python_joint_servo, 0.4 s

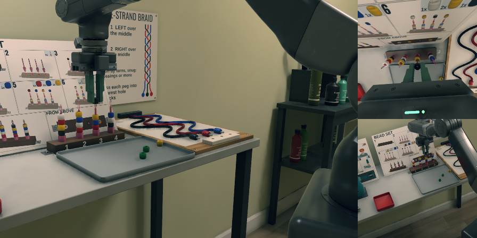R joints 6 61 42 0 77 9, 742 -136 129, 0 0 -100, -26 -96 0, 16. Torso joints 472. Camera 96 579 272, 47 -86 -20, -88 -48 3
arm.servo_j([0.103, 1.065, 0.735, 0.000, 1.343, 0.165])
arm.gripper.move(0.016)
torso.move(0.472)

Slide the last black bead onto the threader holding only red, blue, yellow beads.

arm.servo_j([0.101, 1.090, 0.765, -0.003, 1.282, 0.167])
arm.gripper.move(0.031)
